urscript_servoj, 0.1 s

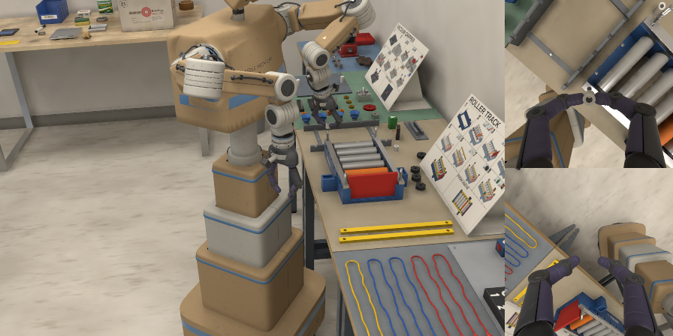R joints 117 48 -123 119 -70 9 -12, 342 -328 185, 0 0 -100, -98 18 0, 27, tips 0 -22 146, 0 21 147. L joints 106 2 -122 134 -70 -3 26, 236 207 123, 5 26 -96, 98 -18 0, 11, tips 0 15 129, 0 -13 130. Torso joints 575. Base. Camera 949 -1432 995, -47 73 -50, 86 51 -5
servoj([2.0503, 0.8351, -2.1499, 2.0735, -1.2299, 0.1652, -0.2112]) # right
rq_move(200) # right
set_thumb([0.000, -0.022, 0.146]) # right
set_index([0.000, 0.021, 0.147]) # right
servoj([1.8463, 0.0311, -2.1380, 2.3443, -1.2266, -0.0554, 0.4552]) # left
rq_move(233) # left
set_thumb([0.000, 0.015, 0.129]) # left
set_index([0.000, -0.013, 0.130]) # left
set_torso([0.575])
set_base([0.000, 0.000, 0.0000])

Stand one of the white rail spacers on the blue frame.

servoj([1.8401, 0.0324, -2.1410, 2.3389, -1.2244, -0.0619, 0.4496]) # left
rq_move(255) # left
set_thumb([0.000, 0.010, 0.127]) # left
set_index([0.000, -0.005, 0.126]) # left
